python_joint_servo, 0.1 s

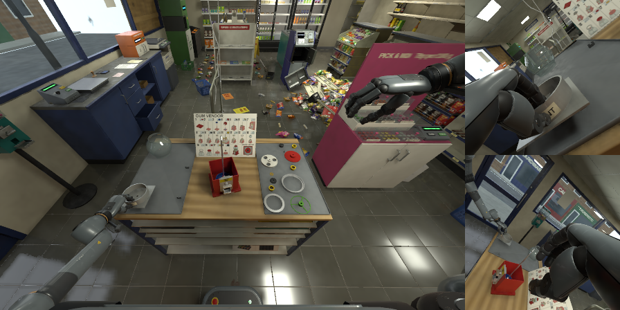R joints 31 65 15 88 122 -102 -48, 518 -359 574, 8 39 -92, 18 90 40, 33, tips 17 22 124, 26 71 125, 6 71 125, -13 40 67. L joints -8 45 -17 64 2 13 44, 503 523 68, 41 0 -91, -91 1 -41, 0, tips 17 -41 121, 24 -57 124, 6 -55 125, -13 -42 57. Torso joints 936. Base. Head 0 46. Camera 131 1 812, 70 0 -72, 0 -100 0
right.servo_j([0.548, 1.143, 0.262, 1.533, 2.138, -1.778, -0.838])
right.gripper.move(0.033)
right.move_thumb(0.017, 0.022, 0.124)
right.move_index(0.026, 0.071, 0.125)
right.move_middle(0.006, 0.071, 0.125)
right.move_ring(-0.013, 0.040, 0.067)
left.servo_j([-0.145, 0.786, -0.301, 1.122, 0.039, 0.220, 0.766])
left.gripper.move(0.000)
left.move_thumb(0.017, -0.041, 0.121)
left.move_index(0.024, -0.057, 0.124)
left.move_middle(0.006, -0.055, 0.125)
left.move_ring(-0.013, -0.042, 0.057)
torso.move(0.936)
base.move(0.000, 0.000, 0.000)
head.move(0.000, 0.802)

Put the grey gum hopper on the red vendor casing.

right.servo_j([0.549, 1.142, 0.261, 1.531, 2.137, -1.778, -0.839])
right.move_index(0.026, 0.072, 0.125)
left.servo_j([-0.157, 0.795, -0.292, 1.146, 0.038, 0.215, 0.771])
left.move_thumb(0.021, -0.067, 0.109)
left.move_index(0.023, -0.041, 0.117)
left.move_middle(0.006, -0.039, 0.115)
left.move_ring(-0.013, -0.042, 0.056)
